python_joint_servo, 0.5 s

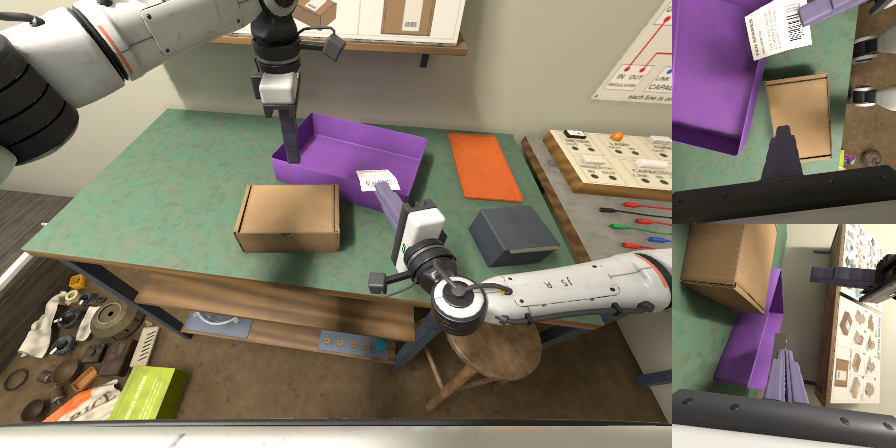R joints 67 44 -110 127 -32 -76 16, 521 -91 149, 96 25 -13, 14 1 99, 0. L joints 96 11 -88 56 93 -96 -44, 580 84 185, 0 0 -100, -100 -2 0, 0. Torso joints 353. Base. Head 0 52. Camera 146 0 515, 62 0 -78, 0 -100 0
right.servo_j([1.174, 0.760, -1.917, 2.218, -0.559, -1.320, 0.286])
right.gripper.move(0.000)
left.servo_j([1.677, 0.194, -1.532, 0.979, 1.624, -1.679, -0.759])
left.gripper.move(0.000)
torso.move(0.353)
base.move(0.000, 0.000, 0.000)
head.move(-0.001, 0.902)

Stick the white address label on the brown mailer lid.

right.servo_j([1.064, 0.249, -1.825, 1.998, -0.467, -1.603, 0.139])
right.gripper.move(0.005)
left.servo_j([1.674, 0.195, -1.533, 0.980, 1.624, -1.676, -0.760])
torso.move(0.354)
